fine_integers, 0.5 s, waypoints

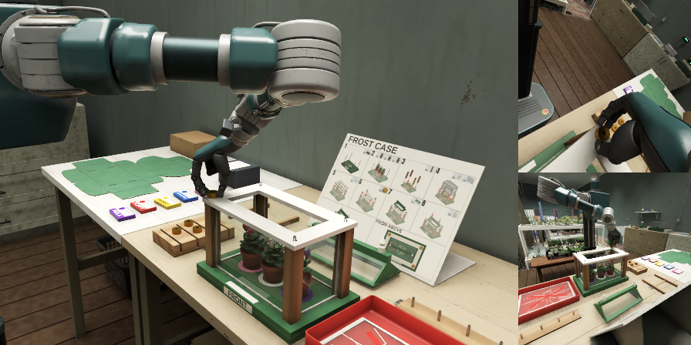R 393 -46 215, 1 0 -100, -45 89 -1, 22, tips 11 28 124, 23 64 125, 6 66 126, -10 43 56, -22 42 50. Base. Camera -139 -849 565, 61 73 -30, 77 -64 1
39267,-4592,21458,-7232,30499,-69,2213,1143,2780,12407,2305,6412,12489,562,6576,12581,-1028,4287,5587,-2209,4208,5047,0,0,0

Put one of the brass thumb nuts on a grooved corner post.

39264,-4531,21566,-22538,21848,-55,3110,1514,2357,12418,2313,6894,12498,666,7027,12476,-1027,4126,6153,-2111,3894,5678,-13,-9,-1
